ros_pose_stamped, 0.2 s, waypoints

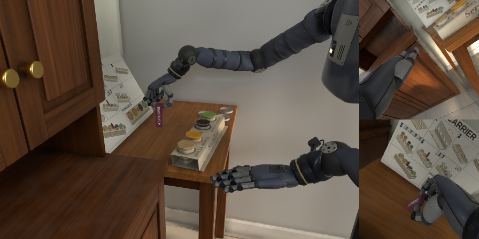R 646 -177 908, 0 16 -99, 100 0 0, 13, tips 18 26 106, 18 64 107, 6 43 72, -10 40 65, -21 39 58. L 320 199 828, 31 -3 -95, -95 11 -31, 31, tips 55 -104 74, 27 -144 97, 4 -155 100, -18 -145 97, -40 -123 85. Base. Camera 393 803 1302, 16 -90 -40, -99 -17 -1
right_pose: {position: {x: 0.6461, y: -0.1774, z: 0.9076}, orientation: {x: -0.704, y: -0.706, z: -0.059, w: 0.055}}
right_gripper: {position: 0.0127}
right_thumb: {thumb_x: 0.0176, thumb_y: 0.0258, thumb_z: 0.1064}
right_index: {index_x: 0.0177, index_y: 0.0636, index_z: 0.1075}
right_middle: {middle_x: 0.0061, middle_y: 0.0434, middle_z: 0.0723}
right_ring: {ring_x: -0.0096, ring_y: 0.0400, ring_z: 0.0647}
right_little: {little_x: -0.0209, little_y: 0.0390, little_z: 0.0580}
left_pose: {position: {x: 0.3197, y: 0.1992, z: 0.8276}, orientation: {x: -0.659, y: 0.736, z: -0.116, w: 0.105}}
left_gripper: {position: 0.0310}
left_thumb: {thumb_x: 0.0555, thumb_y: -0.1036, thumb_z: 0.0745}
left_index: {index_x: 0.0266, index_y: -0.1439, index_z: 0.0965}
left_middle: {middle_x: 0.0040, middle_y: -0.1554, middle_z: 0.0999}
left_ring: {ring_x: -0.0177, ring_y: -0.1454, ring_z: 0.0974}
left_little: {little_x: -0.0402, little_y: -0.1228, little_z: 0.0850}
base: {forward: 0.0000, left: 0.0000, turn_left: 0.000}

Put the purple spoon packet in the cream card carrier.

right_pose: {position: {x: 0.6297, y: -0.1712, z: 0.9247}, orientation: {x: -0.712, y: -0.698, z: -0.059, w: 0.054}}
right_gripper: {position: 0.0121}
right_thumb: {thumb_x: 0.0176, thumb_y: 0.0255, thumb_z: 0.1064}
right_index: {index_x: 0.0177, index_y: 0.0631, index_z: 0.1074}
right_middle: {middle_x: 0.0060, middle_y: 0.0435, middle_z: 0.0730}
right_ring: {ring_x: -0.0097, ring_y: 0.0400, ring_z: 0.0652}
right_little: {little_x: -0.0206, little_y: 0.0390, little_z: 0.0578}
left_pose: {position: {x: 0.3197, y: 0.1994, z: 0.8278}, orientation: {x: -0.659, y: 0.736, z: -0.116, w: 0.105}}
left_gripper: {position: 0.0314}
left_index: {index_x: 0.0267, index_y: -0.1438, index_z: 0.0966}
left_middle: {middle_x: 0.0042, middle_y: -0.1558, middle_z: 0.0996}
left_ring: {ring_x: -0.0183, ring_y: -0.1455, ring_z: 0.0973}
left_little: {little_x: -0.0403, little_y: -0.1221, little_z: 0.0858}
base: {forward: -0.0001, left: 0.0000, turn_left: 0.000}
